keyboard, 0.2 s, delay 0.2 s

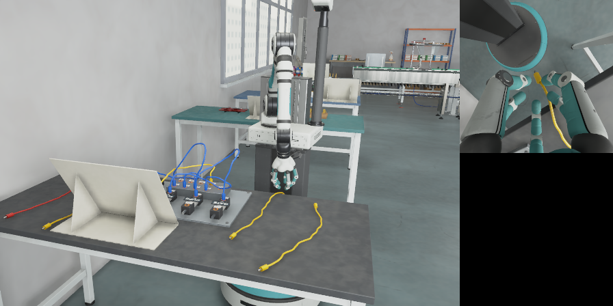R 258 653 1686, 7 98 19, -36 20 -91, 41, tips 0 -28 147, 27 -9 147, 17 23 147, -17 23 147, -27 -9 146. Base. Camera 1499, 0 29 96, 100 -1 0

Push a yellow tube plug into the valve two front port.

> d2 f17 w3 k1
